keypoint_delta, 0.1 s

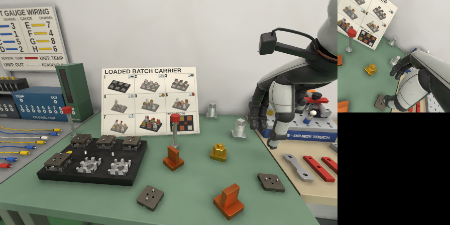R 241 203 347, -1 100 0, 13 0 99, 62, tips 21 25 177, 34 108 178, 9 108 178, -14 58 93, -31 55 85. Base. Camera 1180, 0 40 92, 100 1 0

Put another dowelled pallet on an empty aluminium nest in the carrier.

R527548485502499504502499495t500499500i500501500m500500500r500500500l500500499 B500500500
